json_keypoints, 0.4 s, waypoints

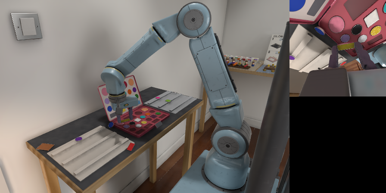R 452 152 50, -3 -5 -100, -48 -88 6, 39. Camera -72 631 441, 59 -71 -38, -77 -63 -1
{"arm": {"points": [455.5, 158.8, 169.6, 466.5, 178.5, 48.0, 438.2, 126.4, 51.5]}}

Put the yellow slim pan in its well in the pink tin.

{"arm": {"points": [387.0, 94.4, 176.8, 388.1, 121.3, 56.6, 384.9, 65.6, 57.1]}}
